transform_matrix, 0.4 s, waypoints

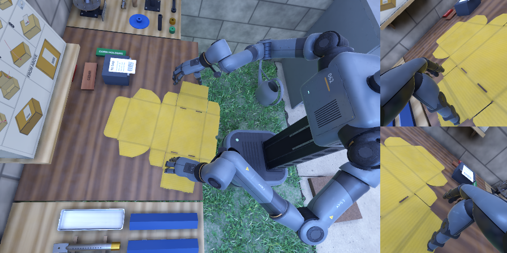R 606 -201 831, -3 4 -100, 100 -2 -3, 96, tips 17 -13 122, 29 106 123, 6 107 125, -18 107 121. L 629 206 837, -7 -4 -100, -95 32 5, 96, tips 17 13 122, 29 -106 123, 6 -107 124, -18 -107 121. Base. Camera 739 359 1636, -16 -38 -91, -99 3 16
right matrix: 0.025 0.999 -0.025 0.606 0.999 -0.024 0.045 -0.201 0.044 -0.026 -0.999 0.831; gripper: 0.096; thumb: 0.017 -0.013 0.122; index: 0.029 0.106 0.123; middle: 0.006 0.107 0.125; ring: -0.018 0.107 0.121
left matrix: -0.319 -0.946 -0.066 0.629 -0.946 0.322 -0.038 0.206 0.057 0.050 -0.997 0.837; gripper: 0.096; thumb: 0.017 0.013 0.122; index: 0.029 -0.106 0.123; middle: 0.006 -0.107 0.124; ring: -0.018 -0.107 0.121
base: 0.000 0.000 0.000

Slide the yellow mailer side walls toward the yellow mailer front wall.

right matrix: 0.185 0.980 -0.075 0.592 0.983 -0.182 0.035 -0.188 0.021 -0.080 -0.997 0.800; index: 0.029 0.106 0.124
left matrix: -0.194 -0.976 -0.098 0.668 -0.981 0.194 0.005 0.221 0.014 0.097 -0.995 0.802
